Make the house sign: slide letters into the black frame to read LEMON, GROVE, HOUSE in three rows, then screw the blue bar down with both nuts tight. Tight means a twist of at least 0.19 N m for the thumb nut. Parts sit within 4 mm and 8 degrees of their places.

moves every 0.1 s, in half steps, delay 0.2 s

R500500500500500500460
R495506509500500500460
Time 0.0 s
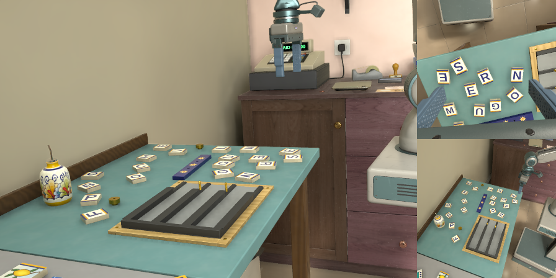C513 R550530561499600500448500414110e635450549

R486514520500500500461
R473526542500498500500
R457540564
R445552581500496500500
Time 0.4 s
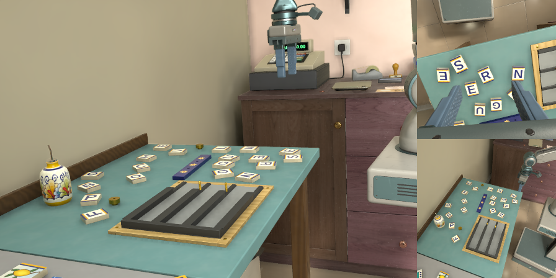C513 R548532563499600500448500414060e633450550

R440556588500496500500
R442556588500496500500
R444556587500496500500
R442556588500496502500
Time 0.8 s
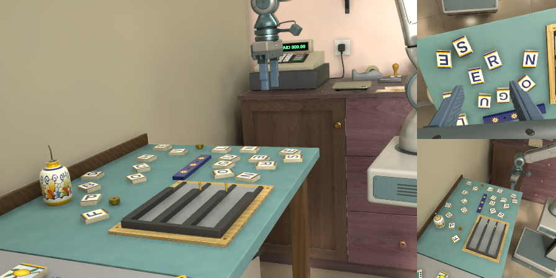C513 R536544581500600500451500413060e615453558

R440558588502496502500
R440556586502496502500
R442556588
R442556588500496500500
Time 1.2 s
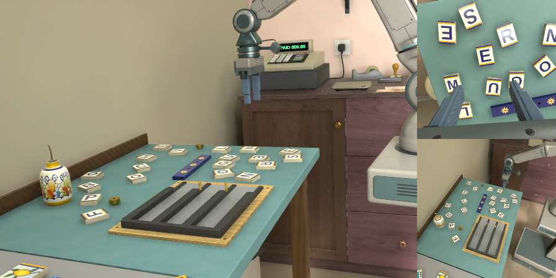C513 R524555599500600500453500412060e599461568

R442556588
R442556586500496502500
R444558585502496502500
R447566581502496502500
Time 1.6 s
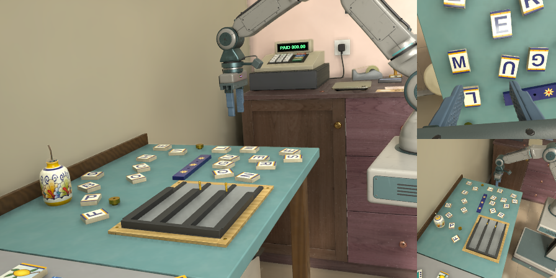C513 R512567616500600500455500411060e584473579

R448576573500496500500
R460578555
R476570533
R490546513
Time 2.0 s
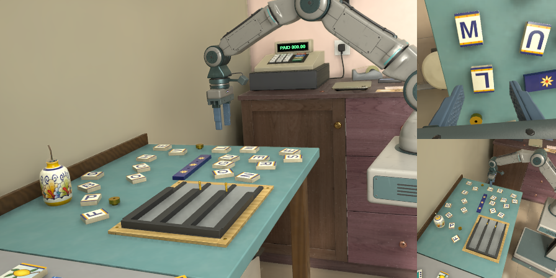C513 R502581631500600500458500409060e573489590

R497520504502500502500
hold
hold
hold
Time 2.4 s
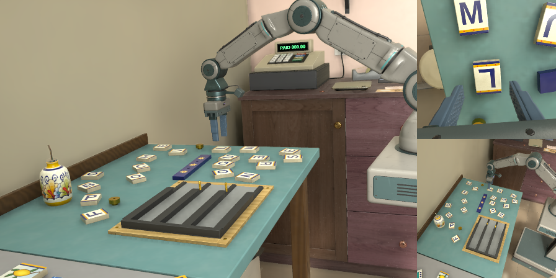C513 R501587633500600500458500409060e571493592

R502530496
R501558494
R502564496
R498540500
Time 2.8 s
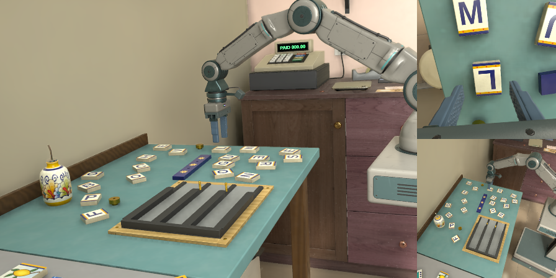C513 R501593632500600500458500409060e570495592

R502518500
R500506500
hold
R500500500500500500460
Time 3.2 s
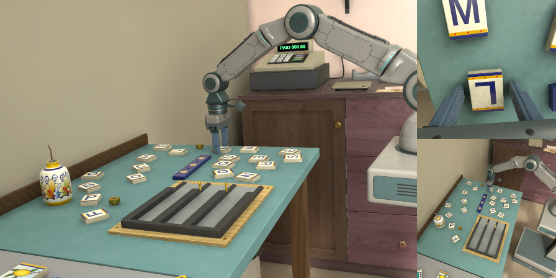C513 R501598632499600500458500409060e568497593

R502500500500500500460
R502500500500500500460
R500500500500500500490
R500496500500500500490
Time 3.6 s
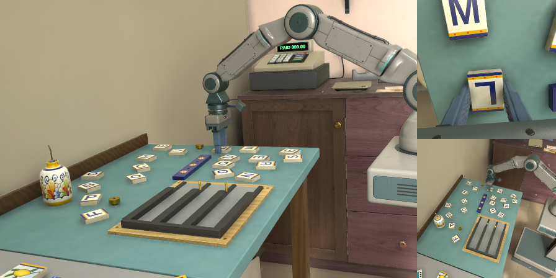C513 R501598632499600500458500409041e569497593

R500478500500500500490
R499456494
R492438471
R487436441
R479452412500498500500
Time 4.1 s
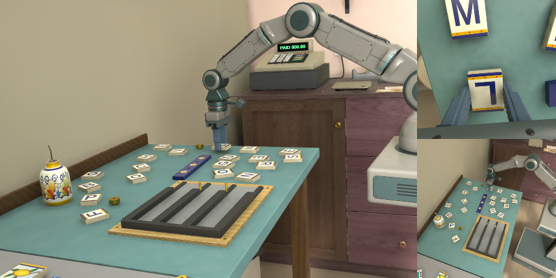C513 R501593631499600501458500409041e570494591

R475474396
R474492386
R472498385
R474498384498498500500
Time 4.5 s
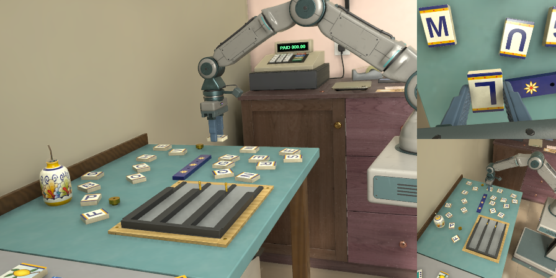C513 R497585613499600501458500409041e570487580

R474500386
R474500386
R472500387500498500500
R472500385
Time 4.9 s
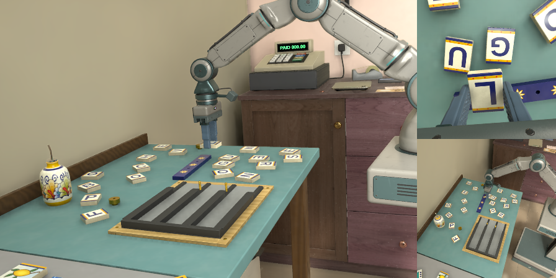C513 R492585590499600500459499409041e568485569

R472500387
R472500387
R474500386
R474504384500498500500
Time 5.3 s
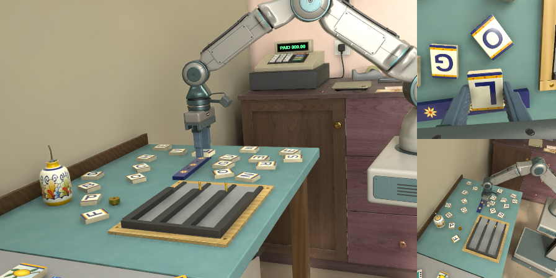C513 R486584567499600500460500408041e565486558

R474506388
R479514410
R486520437
R492516469
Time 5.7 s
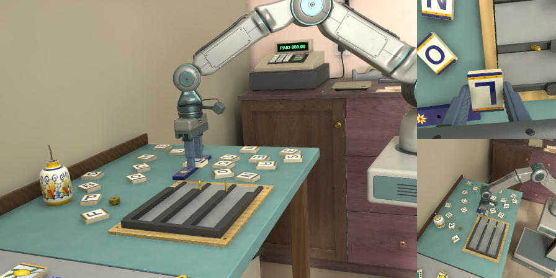C513 R481585544499600500461500408041e561490548

hold
R500500500
hold
hold
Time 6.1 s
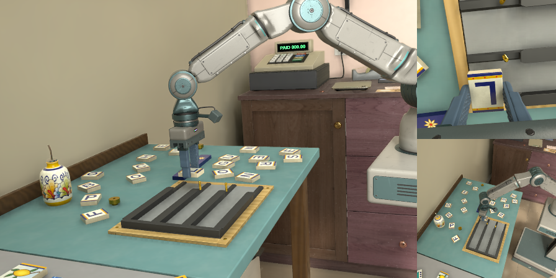C513 R480588538499600500461500408041e560492546

R502520500
R502538500
R502544500
R500532500
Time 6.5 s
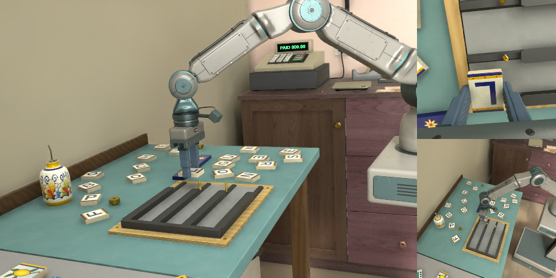C513 R480590538499600500461500408041e559493546

R497520494
R494510487500500498510
R488502471500500498508
R483500458
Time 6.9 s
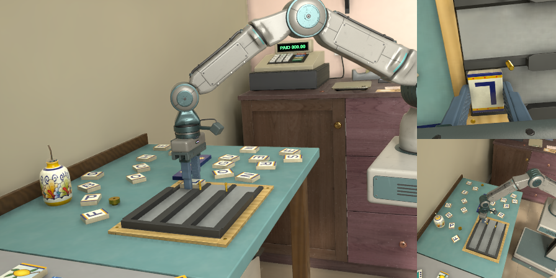C513 R480596537499600500461500408041e557496545

R477498444
R475498443
R480500454
R489498475
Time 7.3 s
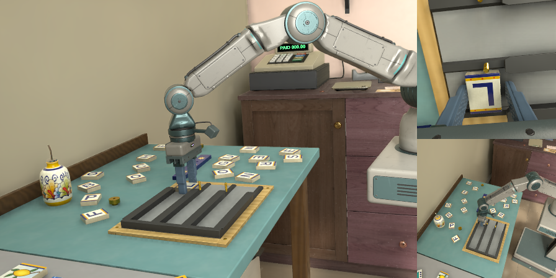C513 R476596528500600500460500408049e555501540

R497500490
R498498498
hold
hold
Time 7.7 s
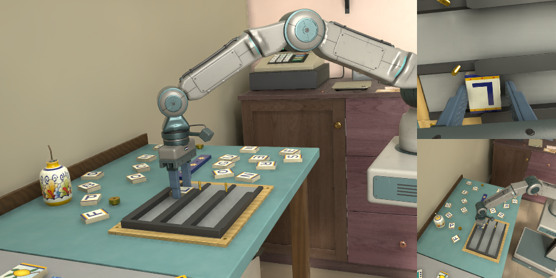C513 R474596524500600500460500408049e554503538

hold
R502480502
R505460507
R523444525
R546446547500504500511
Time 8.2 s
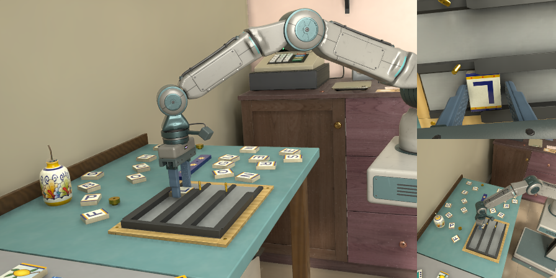C513 R474593524500600500461500408049e555501538

R567460566500506500500
R578478575500506500500
R580494581500506500500
R580498581500506500500
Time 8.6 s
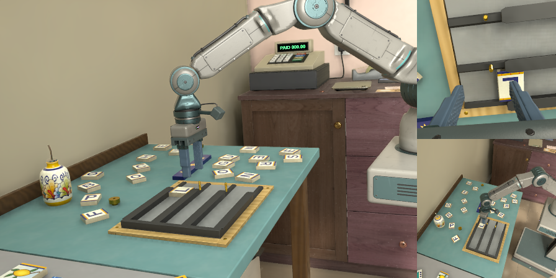C513 R486585536500600500458500409060e564486544

R582500581500508500500
R582498581500508500500
R580498581500506500500
R580500581502506498500
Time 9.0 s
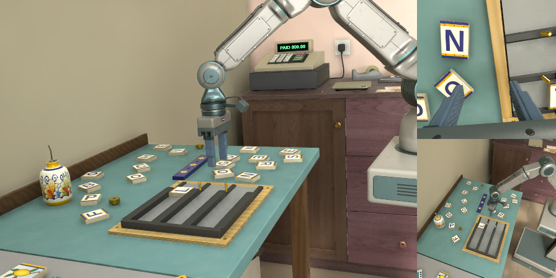C513 R502584552499600499453499412060e575475552

R580500581502506498500
R580500579500508500500
R582500581500508500500
R582500581500506500500
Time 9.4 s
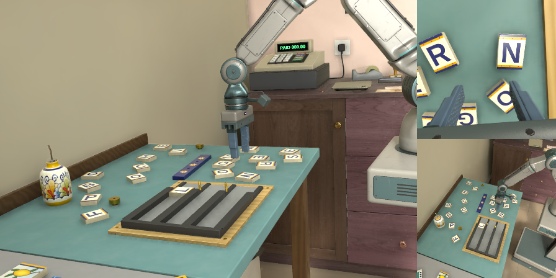C513 R518584568499600500450500414060e584468558

R580500581500506500500
R580498579500506500500
R582500581500508498500
R580502579500506498500
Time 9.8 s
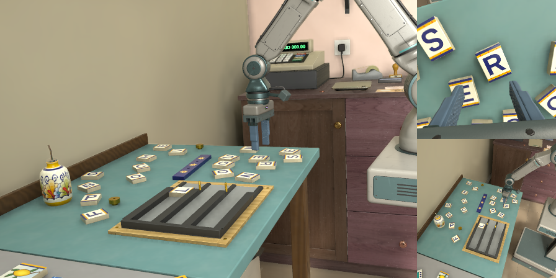C513 R534584585499600500446499416060e593463565

R580508579500506500500
R576514575500506500500
R560524559500506500500
R539530538
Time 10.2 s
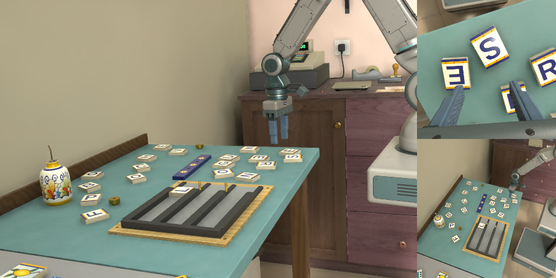C513 R550586601499600500442499418060e600461571

R516524518
hold
R500500500
hold
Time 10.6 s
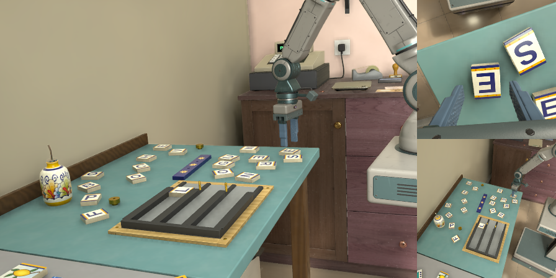C513 R555590606499600500441499419060e600462574

hold
R500520500
R500538500502502500500
R500544500
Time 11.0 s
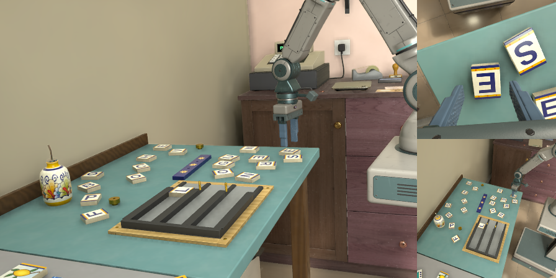C513 R555591606499600500441499419060e599462575

R500534500
R500518500
hold
hold
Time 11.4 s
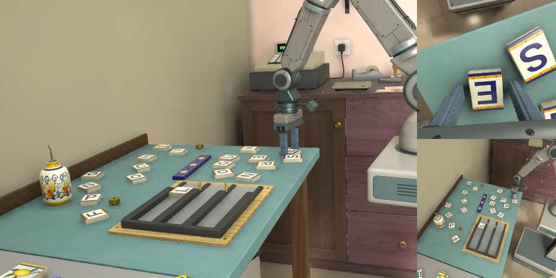C513 R555598606499600501440500420060e595466577

R500500500500500500460
R500500500500500500460
R500500500500500500460
R500500500500500500490
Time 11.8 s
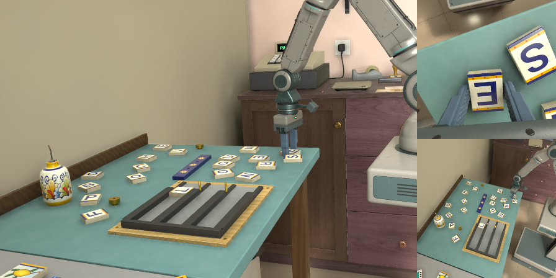C513 R554598606499600501440500420041e594466577

R500496500500500500490
R500478500500500500490
R498458498
R480440482500498500500
R459438465500496500500
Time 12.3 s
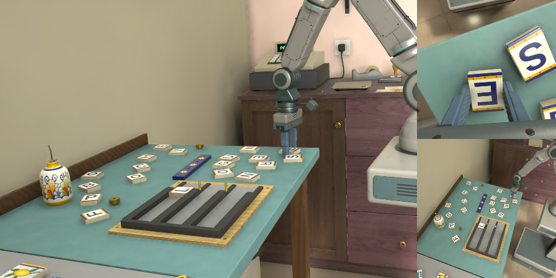C513 R554594606499600501440500420041e597464575

R437454445500494500500
R425474433500492500500
R419492427498492500500
R416498426498492500500
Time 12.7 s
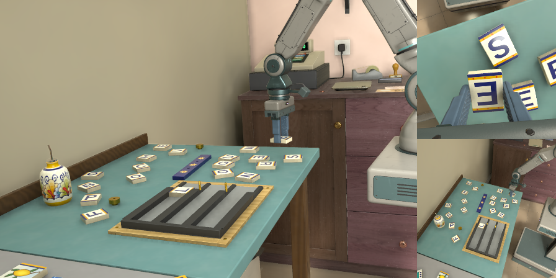C513 R544585596499600501443500418041e598461568

R416500426500492500500
R416500426500492500500
R416500426500492500500
R417500428500494500500
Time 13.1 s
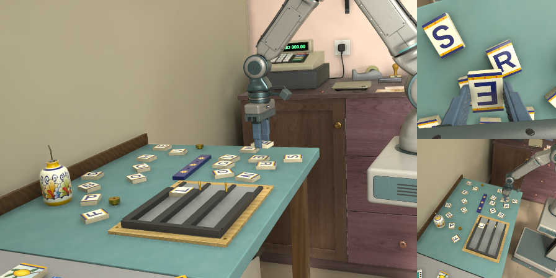C513 R527584581500600500448500415041e589465563

R417500428500494502500
R417500428500492502500
R417500428498492500500
R417500428498492500500
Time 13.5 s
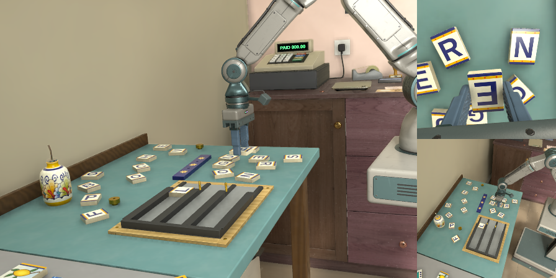C513 R510584566499600500452500412041e580471558

R416500426500492500500
R416500426500492502500
R419504427500492502500
R421508431500492502500
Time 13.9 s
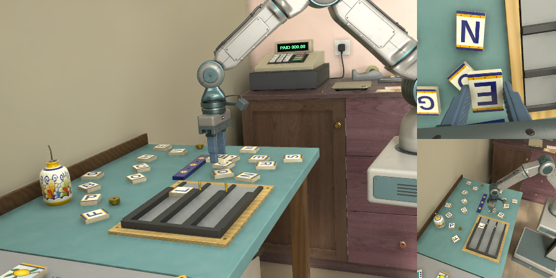C513 R494584551500600500457500410041e570480551

R437516443500494500500
R455520461
R477516481
hold
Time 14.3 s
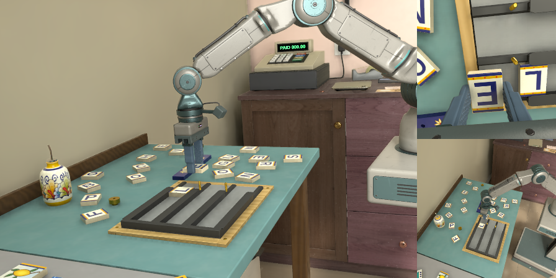C513 R481587539500600500461500408041e561491546

hold
hold
hold
R500518500500498500500
R502536500
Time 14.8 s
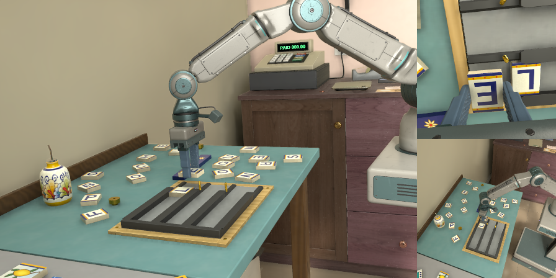C513 R480588538499600500461500408041e560492546

R502542500
R500532500
R497520494
R494510487500500500510
